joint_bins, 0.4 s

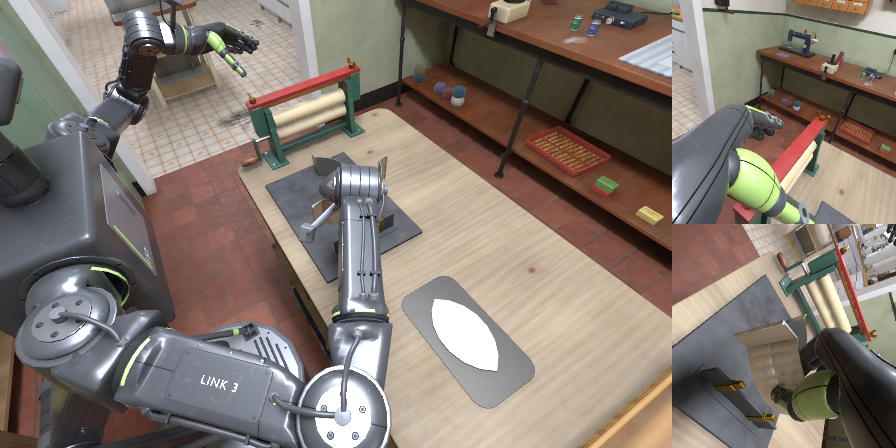R joints 81 47 -75 108 98 -58 -46, 474 -83 163, 35 8 -93, -12 99 4, 0, tips 15 42 124, 17 55 125, 5 52 125, -12 49 121, -27 52 109. L joints 46 69 -4 134 52 -96 101, 453 339 349, 65 -36 -67, -59 -79 -16, 96, tips 15 12 123, 21 -106 124, 4 -106 125, -13 -107 122, -28 -104 102. Torso joints 366. Base. Camera 255 -518 691, 26 60 -76, 87 -49 -9

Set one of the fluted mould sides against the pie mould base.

130 149 124 151 83 136 199 0 128 128 128 128 128 128 128 128 128 128 128 128 128 128 128 128 128 128 128 128 128 128 255 128 128 128 128 128 128 128 128 128 128 128 128 128 128 128 128 128 128 128
